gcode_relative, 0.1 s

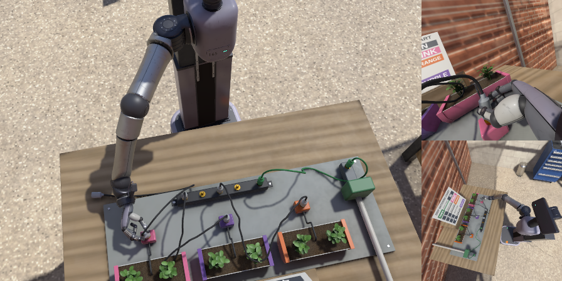R 621 -425 894, 74 60 -31, 63 -77 1, 13, tips 20 26 103, 18 54 106, 2 49 104, -9 36 46. Base. Camera 997 -300 2263, -42 13 -90, 30 95 0

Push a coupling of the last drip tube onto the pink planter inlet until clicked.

G91 G1 X-0.3 Y0.5 Z-0.6 A0.0 B0.0 C0.0 S0.0
